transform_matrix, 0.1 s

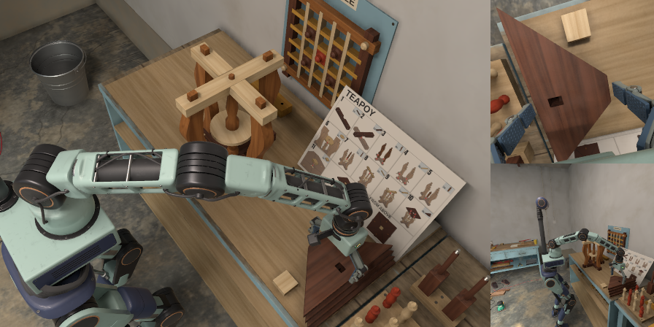R 524 -426 87, 0 1 -100, 0 100 1, 138. Base. Camera -1 -705 1247, 37 46 -81, 79 -61 1
matrix: -1.000 -0.001 0.001 0.524 -0.001 1.000 0.008 -0.426 -0.001 0.008 -1.000 0.087; gripper: 0.138
base: 0.000 0.000 0.000

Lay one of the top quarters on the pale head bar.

matrix: -1.000 0.000 0.002 0.523 0.000 1.000 0.005 -0.426 -0.002 0.005 -1.000 0.076
